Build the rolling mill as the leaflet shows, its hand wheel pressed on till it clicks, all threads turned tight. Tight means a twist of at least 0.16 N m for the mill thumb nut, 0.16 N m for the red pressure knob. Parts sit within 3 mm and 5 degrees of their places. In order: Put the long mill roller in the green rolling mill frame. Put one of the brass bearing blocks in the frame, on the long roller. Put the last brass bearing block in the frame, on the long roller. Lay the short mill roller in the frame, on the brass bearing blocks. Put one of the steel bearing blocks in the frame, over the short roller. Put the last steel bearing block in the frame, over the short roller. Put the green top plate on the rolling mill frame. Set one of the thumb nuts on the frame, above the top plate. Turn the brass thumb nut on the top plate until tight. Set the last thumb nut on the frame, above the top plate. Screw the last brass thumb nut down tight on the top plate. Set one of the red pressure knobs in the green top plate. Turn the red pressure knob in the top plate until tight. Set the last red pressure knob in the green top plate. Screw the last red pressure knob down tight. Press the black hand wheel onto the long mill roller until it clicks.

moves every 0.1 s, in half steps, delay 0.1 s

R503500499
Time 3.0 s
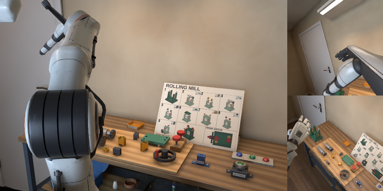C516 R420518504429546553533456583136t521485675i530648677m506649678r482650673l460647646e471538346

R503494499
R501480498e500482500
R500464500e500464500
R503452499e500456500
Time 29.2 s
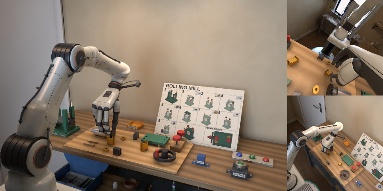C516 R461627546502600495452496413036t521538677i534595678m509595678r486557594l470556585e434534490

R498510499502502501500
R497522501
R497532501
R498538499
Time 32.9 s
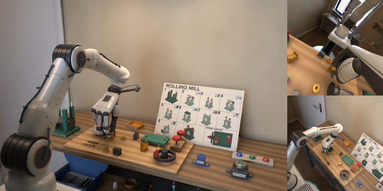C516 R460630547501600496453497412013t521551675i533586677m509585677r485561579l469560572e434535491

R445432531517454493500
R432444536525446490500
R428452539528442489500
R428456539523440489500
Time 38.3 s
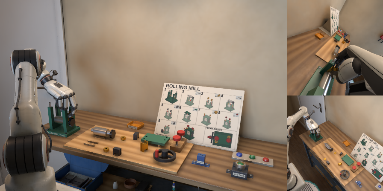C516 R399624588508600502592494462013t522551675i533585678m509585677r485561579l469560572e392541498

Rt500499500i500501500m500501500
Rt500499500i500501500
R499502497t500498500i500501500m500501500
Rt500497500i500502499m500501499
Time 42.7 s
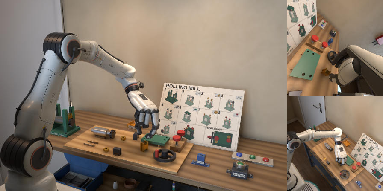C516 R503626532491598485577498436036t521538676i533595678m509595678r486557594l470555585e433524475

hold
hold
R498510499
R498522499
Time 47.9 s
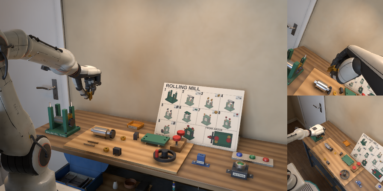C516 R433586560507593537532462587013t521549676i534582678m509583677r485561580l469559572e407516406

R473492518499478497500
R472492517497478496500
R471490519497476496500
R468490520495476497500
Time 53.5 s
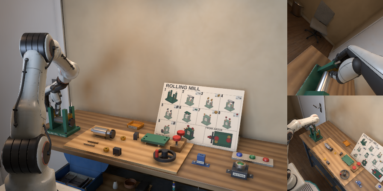C516 R377624599503598518410495543013t522549676i535582678m509583677r485561580l469559572e410524482

Rt500499500i500501500m500501500l500500501
Rt500499500i501501500m500501500l500500501
Rt500498500i500502500m500502500l501500500
R502504496500500500500t500497500i500502500m500502500l501500500
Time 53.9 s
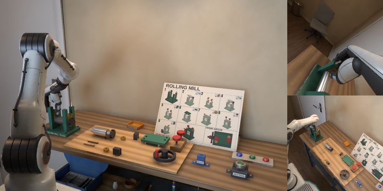C516 R377624599503598518410495543016t522547676i535584678m509585678r485561580l468559573e410524482

Rt500494500i500507499m500505499r500499502l501499501
Rt500492501i499507500m500506500r500500505l501497504
Rt500491501r500499506l501496505
R502502496t500491502r501495506l501498507
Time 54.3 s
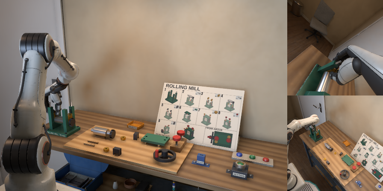C516 R377624599503598518410495543023t522545675i535590678m509589677r485560582l469558574e410524482

Rr501496506
Rt499493502r500499506l501499504
Rt499494501r500501505l501500503
Rr500500503
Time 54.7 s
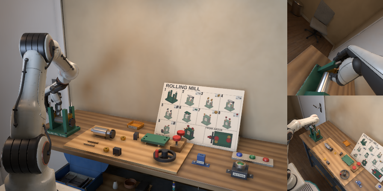C516 R377624599503598518410495543030t521541676i534592678m509592678r486556590l470555581e410524482

Rr500500502l500500502
Rl500500502
R504502497
R504488497t500495501r500500501
R504468497
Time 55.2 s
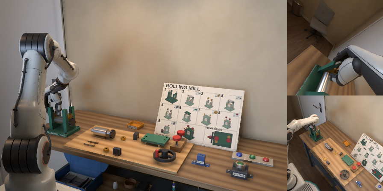C516 R377624599503598518410495543031t521540676i534592678m509592678r486557593l469555585e410524482

R501440498t500502500
R502422496t500501500i500504500m500504501
R507416495500504500500t500496499i500509500m500509500
R518420491498508499500t500489500i500514500m500514500
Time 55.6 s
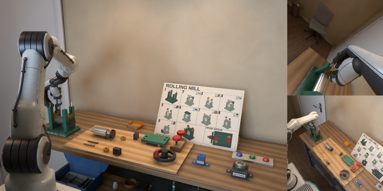C516 R377613599503598518410495543034t521537677i534593678m509592678r486557594l470555585e410522478

R543434481498522499500t500488500i500512500m500513500
R568446470497538496500i500508500
R588464460498554495500
R599478456499562493500
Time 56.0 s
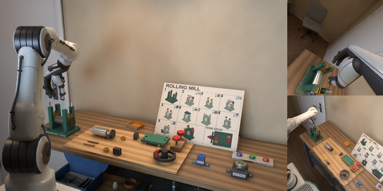C516 R386599596507598516418496557060t521526677i534607678m509608678r486557594l470555585e412518468

R599494456501562494500
R591506459502558492500
R582518464503552490500
R574522467503546490500
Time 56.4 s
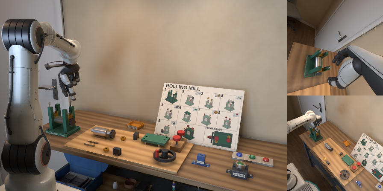C516 R407597586516598511452498588062t521525677i534608678m509608678r486557594l470555585e412513452

R565526471504542491500
R559526475505538489500
R552528476505536489500
R548528479504534491500
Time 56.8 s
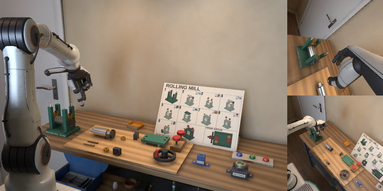C516 R422602580524597508483497598062t521525677i534608678m509608678r486557594l470555585e412512444

R545532480504532491500
R545534480505532489500
R544536479505532489500
R544540479507532490500
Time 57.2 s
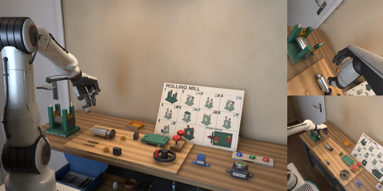C516 R432608576530595505508493599062t521525677i534608678m509608678r486557594l470555585e412512443

R544544481507534490500
R544550481507534490500
R539554483507528490500
R532558484506520492500
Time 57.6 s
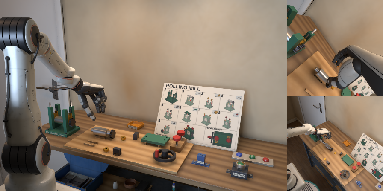C516 R442618572536593501532487594062t521525677i534608678m509608678r486557594l470555585e412512447

R519548489503510495500
R508534493501504498500
R504516497
hold
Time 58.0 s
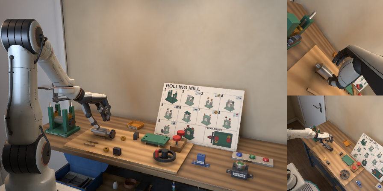C516 R447628570538592500541483590063t521525677i534608678m509608678r486557594l470555585e412513453

hold
hold
R499508497
R499522497501500498500
R499536497
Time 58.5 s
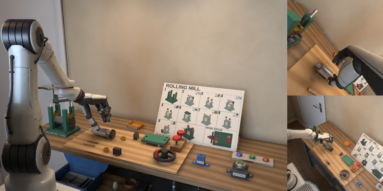C516 R447629570539592500541483590063t521525677i534608678m509608678r486557594l470555585e412513454

R501544498
R501542498
R501534498500500500500t500507500i500497500m500497500
R501522498i500494500m500494500
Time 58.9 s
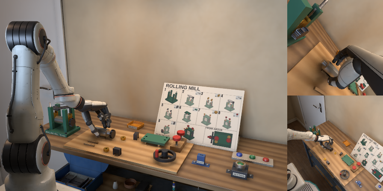C516 R447638570539592500541482590063t521525677i534608678m509608678r486557594l470555585e412515460

R501516498
Rt501505499i500498499m500498499
Rt501500500i500498500m500498500
R501502498i500499500
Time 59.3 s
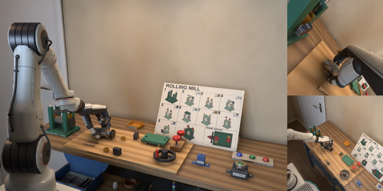C516 R447642570539592500541482590050t520532677i534603678m509603678r486557594l470555585e412516463

Rt501501500i500498500m500498500
Rt501504500i500495500m500495500
Ri500495500m500495500
Rt501504500i500495500m500495500
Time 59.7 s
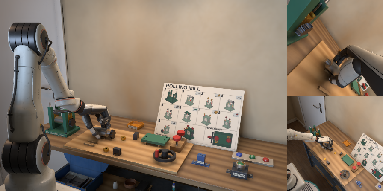C516 R447642570539592500541483590044t520534677i534599678m509599678r486557594l470555585e412516463

Rt501504500i500495500m499500500
Rt501504500i500495500
Rt501504500i500495500
Rt502507499i499496499m500495499r500500499l501500499
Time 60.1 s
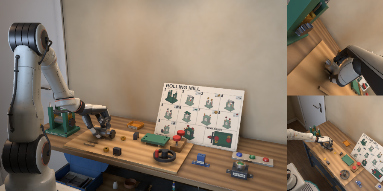C516 R447642570539592500541483590039t520537677i534595678m508599678r486557594l470555585e412516463

Rt503524493i498488496m500487495r500501496l501501497
Rt505539486i497481493m500480492r500500496l501501496
Rt506543483i497479492m499478491r500500496l501501496
Rt506543483i497479493m499478492r500500496l501501496
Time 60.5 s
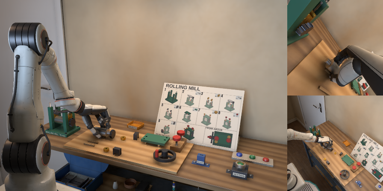C516 R447642570539592500541483590033t520540676i534592677m509597677r486557590l470556582e412516463

Rt506542484r500500496
Rr500501496l500501497
Rr499501496l500501497
R503496499
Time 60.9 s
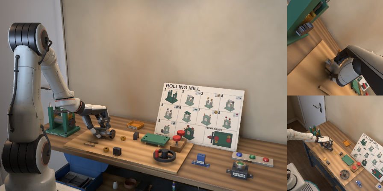C516 R447642569539592500541483590033t520541676i534592677m509596677r486558586l470557577e412516463

R501488498r499501496l500501497
R501476498
R500456500r500501497l500501497
R499438502
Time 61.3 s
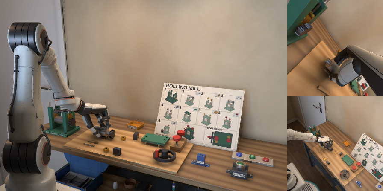C516 R447640569539592500541483590033t522540676i534592677m509595678r486559582l469558574e412515462

R493418501t503543483m499480492r500502498
R485412504
R472410508503500499500
R460418514
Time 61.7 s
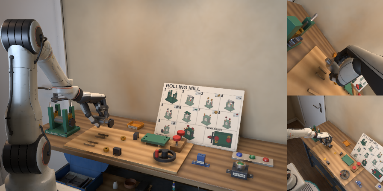C516 R445624570539592501541482590033t522540676i534592677m508595678r486560580l469559572e411513453

R443426521504500497500
R429432528
R416438531504502497500
R413442534t502543483r500501499
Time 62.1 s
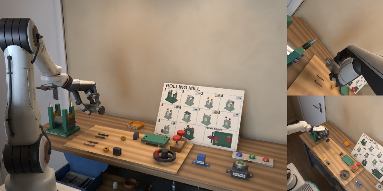C516 R432610576541591503541479589033t522540676i534592677m508595678r486560580l469559572e410512449

R408448534503500499500
R408454534503500499500
R408462535504500497500
R408470535
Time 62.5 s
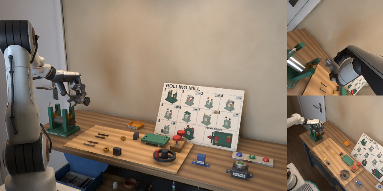C516 R412601584542590504542476588033t522540676i534592677m508595678r486561579l469559572e405514455

R416480533503500499500
R428490525504500500500
R444502520t501542483
R460514514
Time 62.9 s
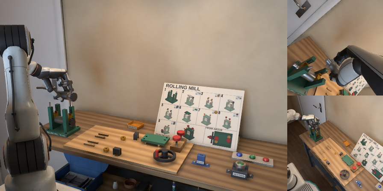C516 R394599591544590506541474587033t522540676i534592677m508595677r486561579l469559572e398517465

R476524508
R488528503
R496520498
R500510496
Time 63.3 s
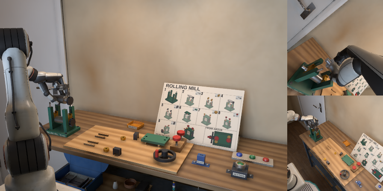C516 R389606594544590506541474587033t521540676i534592677m508596678r486561579l469559572e395520470

R500502496
R499498497
hold
hold
